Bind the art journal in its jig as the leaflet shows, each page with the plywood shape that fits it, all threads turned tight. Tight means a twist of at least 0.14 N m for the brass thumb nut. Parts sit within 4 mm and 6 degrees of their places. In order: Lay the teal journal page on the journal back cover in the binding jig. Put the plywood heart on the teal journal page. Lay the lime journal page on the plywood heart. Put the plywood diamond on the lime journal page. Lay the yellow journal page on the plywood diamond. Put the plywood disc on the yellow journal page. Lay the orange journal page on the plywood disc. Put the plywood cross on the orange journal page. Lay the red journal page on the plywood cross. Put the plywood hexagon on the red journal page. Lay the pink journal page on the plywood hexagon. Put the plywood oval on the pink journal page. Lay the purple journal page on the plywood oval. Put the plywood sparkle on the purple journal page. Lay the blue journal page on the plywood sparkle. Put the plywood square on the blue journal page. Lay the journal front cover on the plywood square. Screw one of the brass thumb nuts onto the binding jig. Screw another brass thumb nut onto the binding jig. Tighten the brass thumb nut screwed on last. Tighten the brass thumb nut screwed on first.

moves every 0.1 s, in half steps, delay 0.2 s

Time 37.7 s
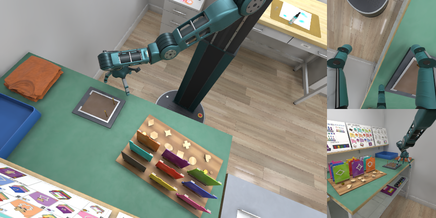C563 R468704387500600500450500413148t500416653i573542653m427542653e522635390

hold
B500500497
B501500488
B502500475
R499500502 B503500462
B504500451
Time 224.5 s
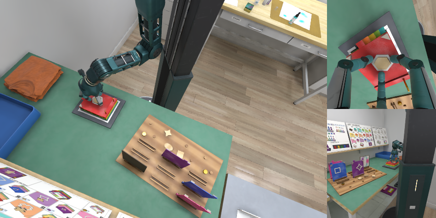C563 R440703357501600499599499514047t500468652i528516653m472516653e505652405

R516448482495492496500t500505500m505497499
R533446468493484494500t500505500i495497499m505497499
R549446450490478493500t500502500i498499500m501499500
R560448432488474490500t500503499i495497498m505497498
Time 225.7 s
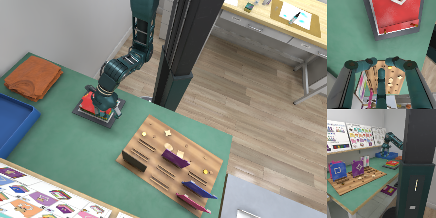C563 R470681323515598486587493548022t500480651i516509651m484509651e494653394

R573480416492484493500
R575480416492484493500
R577480419492484493500
R578482421492484493500
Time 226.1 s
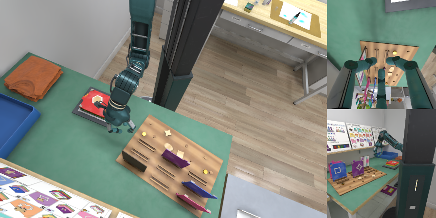C563 R486676306521596483581493559027t500478652i519511653m481511653e493652381

R580482422492486493500
R582482422492486493500
R582484422493486496500
R580486422493486496500
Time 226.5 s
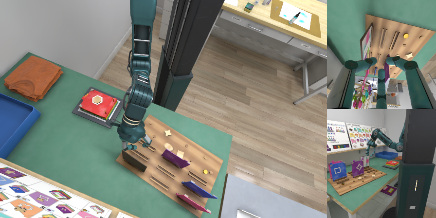C563 R502673289527594481573493567027t500478652i519511653m481511653e496649368

R580486422493488496500
R580486422491488495500
R580488422491490495500
R581492424491490495500
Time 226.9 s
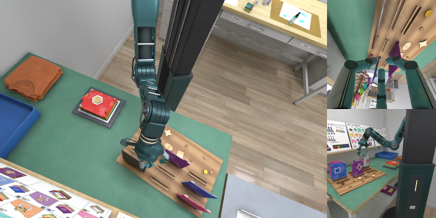C563 R519670273531593480566494575027t500478652i519511653m481511653e502643355

R582494422492490498500
R582498422492488498500
R579504424491488495500
R576510427491488495500
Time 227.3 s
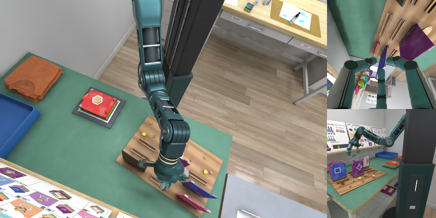C563 R536668257535591478560496580027t500478652i519511653m481511653e510634342

R560512441492492498500
R539510460494494498500
R519508479494496498500
R509504490
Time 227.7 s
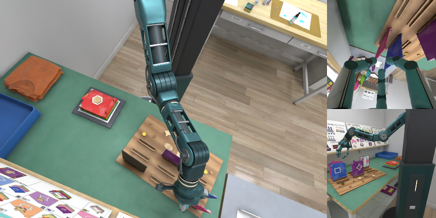C563 R551670243539589477554499584027t500478652i519511653m481511653e516623333

R503502497
hold
hold
hold
